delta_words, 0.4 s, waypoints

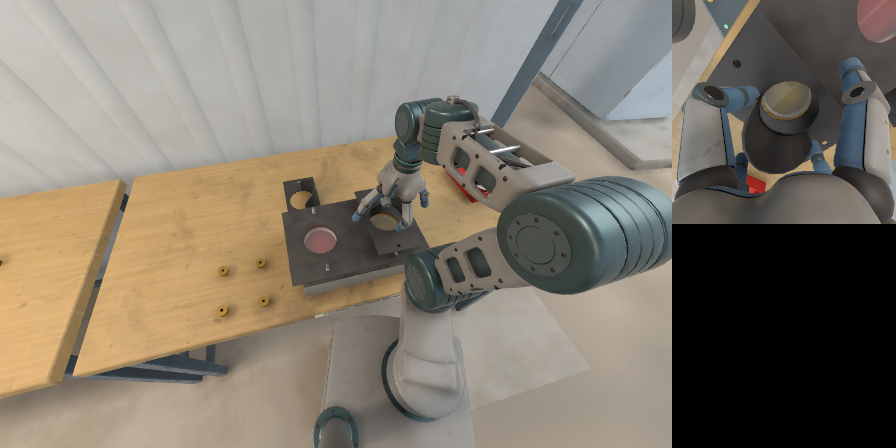R 149 510 399, -1 100 1, -24 -1 97, 97, tips 0 -55 157, 97 0 156, 0 61 158, -98 0 156. Base. Head 7 55. Camera 685, 0 82 57, 100 0 0

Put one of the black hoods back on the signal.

R right 1 down 2 near 3 tipnear 1 close 15t500527493i500500500m500456488r500500500 B500500500 E500500
